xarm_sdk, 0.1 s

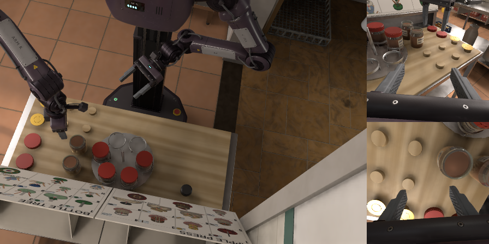R 450 -218 989, 0 0 -100, 94 33 0, 73. L 251 -25 1011, 72 -61 -34, -65 -76 0, 79. Base. Camera 948 139 2227, -44 4 -90, -16 98 13
right.set_servo_cartesian([449.9, -218.1, 989.1, 180.0, -0.3, 109.1])
right.set_gripper_position(565)
left.set_servo_cartesian([251.1, -25.2, 1010.9, 179.3, -70.2, -39.7])
left.set_gripper_position(609)
base.move(0.0, 0.0, 0.0)

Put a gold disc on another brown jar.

right.set_servo_cartesian([433.5, -262.2, 975.3, 180.0, -0.3, 122.6])
left.set_servo_cartesian([251.0, -25.4, 1010.7, 179.3, -70.2, -39.7])
